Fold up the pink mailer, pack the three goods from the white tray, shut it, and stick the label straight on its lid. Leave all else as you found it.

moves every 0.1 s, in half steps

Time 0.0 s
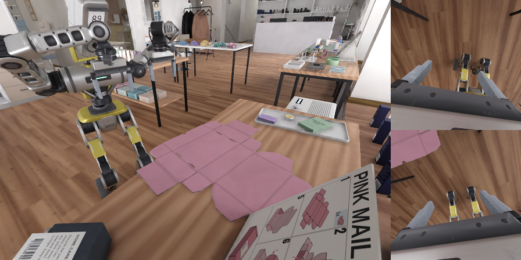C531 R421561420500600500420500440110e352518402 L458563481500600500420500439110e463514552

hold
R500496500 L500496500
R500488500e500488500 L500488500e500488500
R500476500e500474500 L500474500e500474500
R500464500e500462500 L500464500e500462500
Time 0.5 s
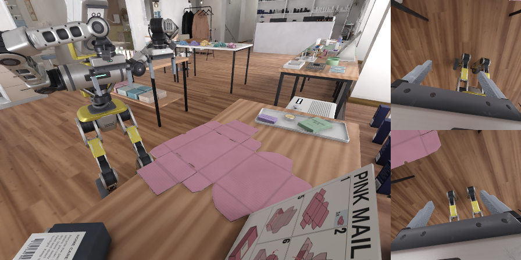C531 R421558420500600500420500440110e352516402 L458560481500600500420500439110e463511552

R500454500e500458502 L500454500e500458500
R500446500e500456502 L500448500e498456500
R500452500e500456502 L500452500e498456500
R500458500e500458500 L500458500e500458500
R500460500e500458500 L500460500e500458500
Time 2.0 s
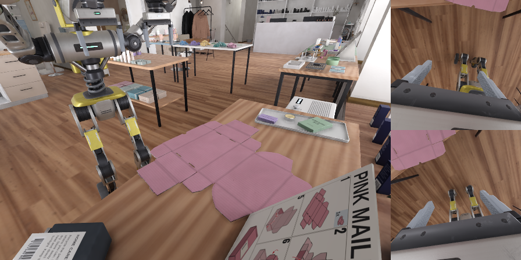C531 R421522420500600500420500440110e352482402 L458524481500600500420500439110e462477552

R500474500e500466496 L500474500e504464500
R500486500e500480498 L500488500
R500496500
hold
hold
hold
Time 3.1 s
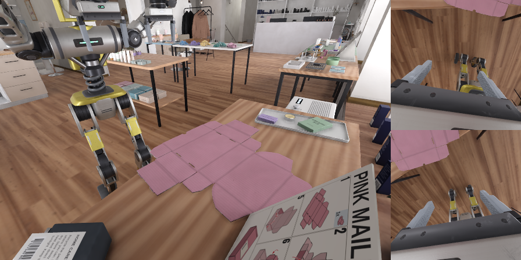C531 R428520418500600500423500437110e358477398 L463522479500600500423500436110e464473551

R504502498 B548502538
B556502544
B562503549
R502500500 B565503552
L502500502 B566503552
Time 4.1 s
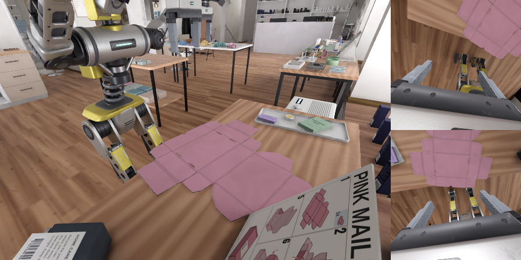C531 R493520403500600500446500416110e434477362 L507522473500600500447500415110e485473542

B518501515
R496498500
L498498500
hold
hold
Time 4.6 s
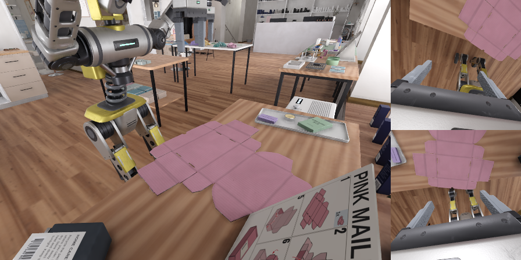C531 R497520403500600500449500414110e441477361 L509522473500600500449500414110e487473541

hold
hold
hold
hold
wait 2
R485532496500504500496 L498544512500504500500
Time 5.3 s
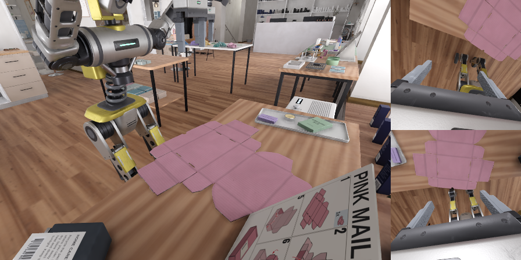C531 R497520403500600500448500414110e441477361 L510522473500600500449500414110e487473541

R471562492502508498492 L495588523498506500500
R464576488502508498500 L495606529498508502500
R464574488502508498496 L495604529498508502500
R465574490502508500500e479522464 L494604529498508502500
R465574490502508500496e480522468 L495602529498508500500
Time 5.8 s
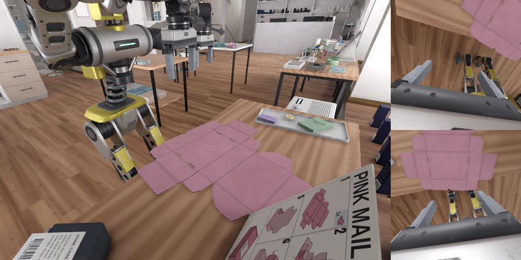C531 R488540401502600501442502419094e436483350 L508550481498600499442498418110e491491551

R467568490502508500500e482522472 L495596527498508500500
R469564490502508500496e485522474 L495590525498506500500
R475556491502506500500 L497580523500506500500
R477550493502506500500 L496568519500506500500e488666503
R479544495502506500500 L496562517500504500500e474626499
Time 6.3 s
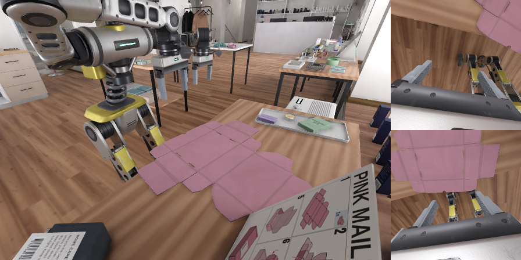C531 R480556398503600503437504423090e432489344 L507572487497600497438496422110e491528557

R479544493502506498496 L496564521500504502500e460584505
R473556491500506498500 L497580523500506502500e453552512
R469566490500506500496 L498588518500506500491e457528513
R473560491502506500500 L505568493500506500500e502490504
R479548493502506498500 L514542470498506500500e535488486
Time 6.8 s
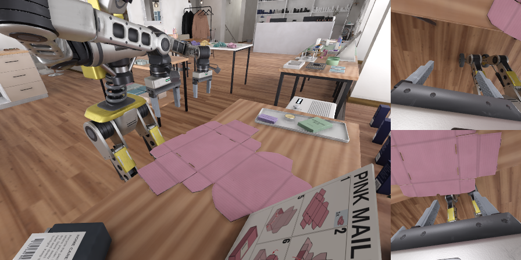C531 R474571396504600504433506426082e429495340 L507591489496600497433495426101e484540559

R481542494502506498500 L519528459498506500500e537524469
R477546495502506500496 L519524445498506500491e528580446
R473556491500506500500 L525518424498506502500e536602419
R470566488502506500496 L529514408498508502491e551580405
R466572488502508498500 L534512399498508500500e563542406
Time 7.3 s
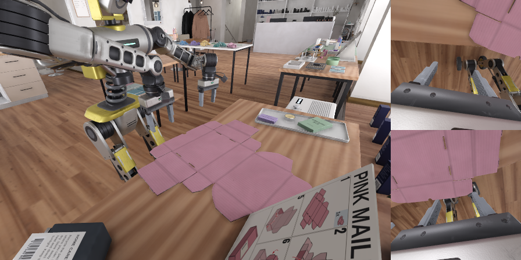C531 R467586394505600505429507430074e427502336 L514597470494600495429493430083e494557542

R467574490502510498496 L534512397498508500490e565514409
R467576492502508498500 L534514397498508500500e564500412
R473578491502506500500 L533528407498508500497e549498421
R483580494500504500500 L524556433e521512443
R494572497 L513570462498502500500
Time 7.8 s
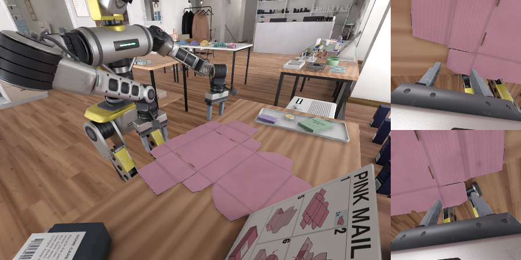C531 R460607392506600506425509435070e426514334 L521606447493600495425492434070e507559520

R498552500 L506558485
R500530500 L501534496
L498514500
R500504500
R500500500
hold
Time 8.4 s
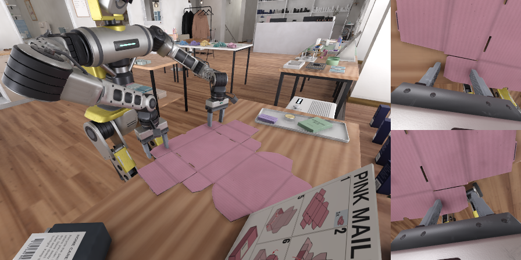C531 R460612392507600506425509435070e428520335 L522612446494600495425492434070e506562518

hold
L500506500
L500510500
hold
hold
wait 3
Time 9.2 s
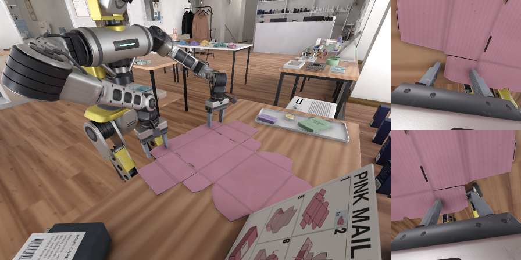C531 R460612392507600506425509435070e428520334 L522612446494600495425493434070e506562518

R509500507 L493504495
R514502512 L486500488
R514502512 L484498486
R509498507 L489498489
R507492505 L493494493
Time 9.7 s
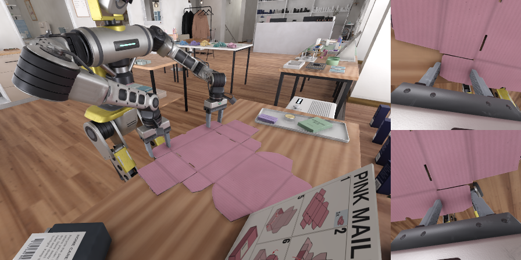C531 R462613394506600505425508435070e431520336 L520612445494600495425493434070e506563517

R507484505502500498500 L493486493
R509474507 L491474491
R511464511 L487466490
R520456518 L480458482496502502500
R529450525 L471452475
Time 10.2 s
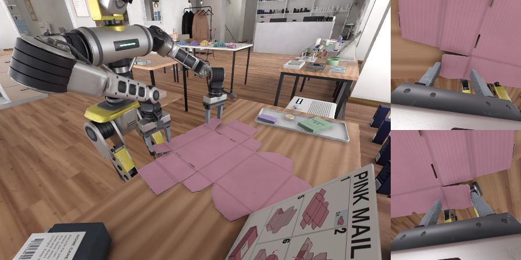C531 R463605395505600504424507435071e431516336 L519605443495600496425493434071e508561516

R543452535e529470521 L457454463e517486472
R543462537e531476524 L457466463e523478473
R500486498e491490495 L504488501e517468510
R455512459e447502466 L545512541
R450534456 L548534542
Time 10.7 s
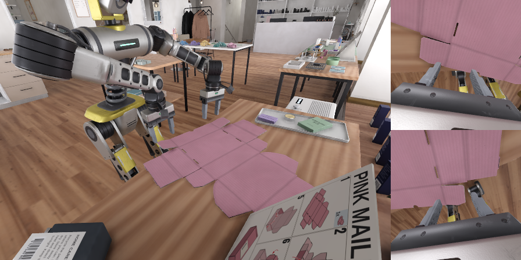C531 R465599396506600505425508435070e431512336 L517599442494600494425492435070e512555516

R471548475 L529550527
R484554486 L518556516
R489552489 L513550510
R502526504 L496526497
R520496518 L479498480
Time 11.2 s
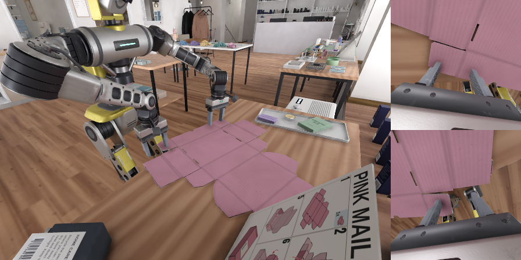C531 R460611393507600506425509435070e428519335 L521611446493600494425491435070e509557519

R529468525 L471468475
R529452525500500500465 L471450475500500500465
R523450521498500502500 L475450479504500498500
R518464518495500507460 L482464484505500493460
R516488512493500509478 L486488488507500491478
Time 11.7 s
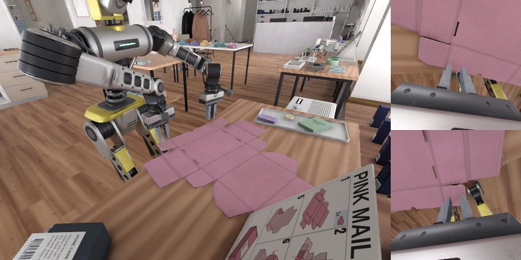C531 R467601398505600504424506435018e435513339 L515601440496600496424494435018e512556513

R511506509491500509500 L491506491509500491500
R505508505495500507500 L493508493
hold
hold
R500500500500500500487 L500500500500500500487
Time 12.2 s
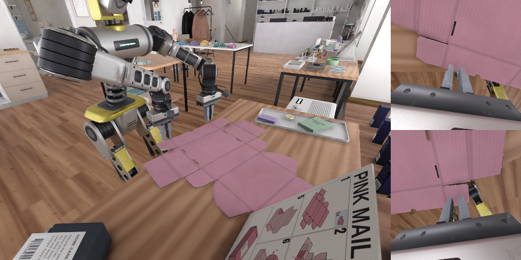C531 R468601400500600500424500435013e439514342 L513601438500600500424500435013e512557510

hold
L498500502
R502500498500492500500 L491500509500492500500
R503500494500484500500 L482500516500484500500
R506500487500476498500e496486497 L471500524500476500500
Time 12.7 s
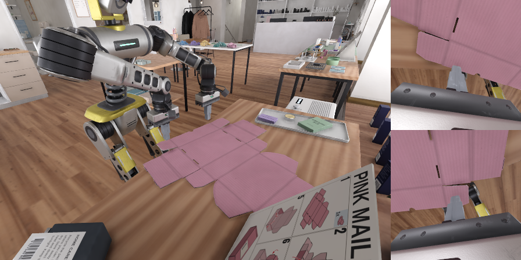C531 R469602399500600500428500430000e439513342 L511601440500600500428500430000e511557511

R508500485500472498500e496490499 L463500527500472500500
R508500487500474500500e498494500 L466500522500474500500
R507500491500480502500e498498498 L474500515500480500520
R503498496500488500500 L485500506500488500500
L489504493500496502518
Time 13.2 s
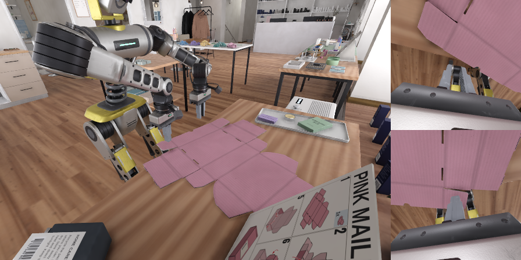C531 R470601396500600500443500418000e438512342 L504601445501600500444500417020e509559516

R500500500 L478508468e508506467
L466512450e509510444
L465524448e501516445
L473536461e491522459
L483542476
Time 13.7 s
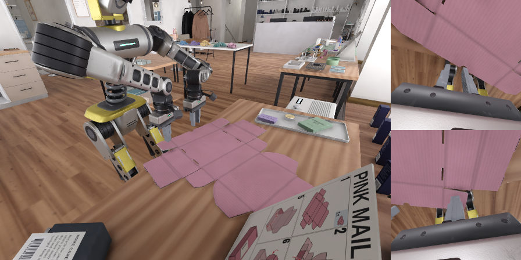C531 R470601396500600500444500417000e438512342 L497607435500600500443500418028e509563505

L492534487
L502496504
L515458522500500500485
L534450548
R500500502500500500520 L544462565500500500484
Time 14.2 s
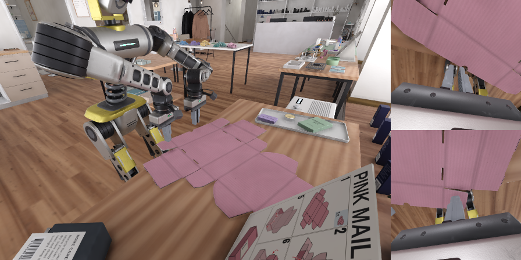C531 R470601396500600500444500417000e438512342 L499604438500600500443500418013e510560509

R502500504 L535480552
R507502509500500500521 L517494524
R522508530 L505502505
R534514550
R535524552 L500500502
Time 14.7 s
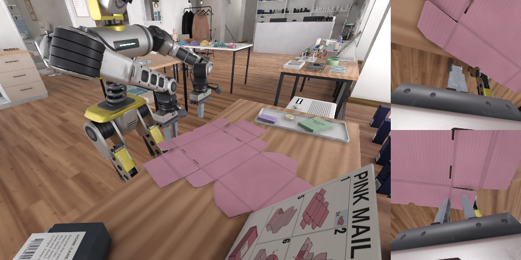C531 R475603402500600500444500417028e444514346 L504602445500600500443500418000e511556516

R525536541
R515540524
R509534511
R498496496
R485458480 L500500500500500500516
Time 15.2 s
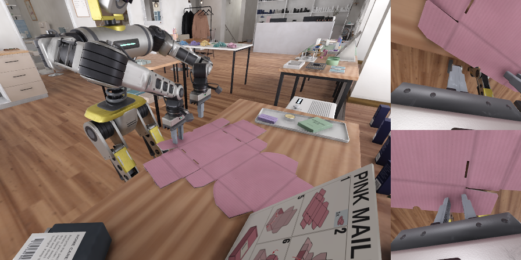C531 R478610408500600500444500417028e449519352 L504601445500600500444500417000e511556516

R470450455
R464462436500500500512e443460447 L504500498500500500524
R491476427504500500500e442472451 L525494487496500500500
R529482428506500497500 L549488474494500503500
R556494431504500498500 L572492465
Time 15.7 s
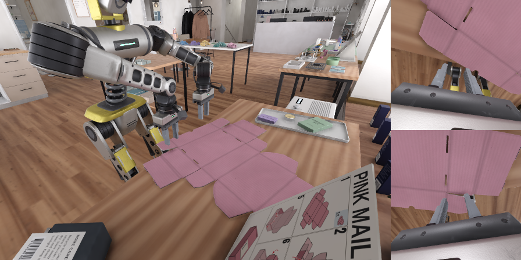C531 R476600392502600502444503418040e436511340 L509600443499600498444498417040e512555515

R566500433502500498500 L583500457498500502500
R566506431 L588506461496500502500
R562508428502500498500 L591508469e510496465
R557510426504500498500 L594510474496500500500e509496461
R557510426 L593510472
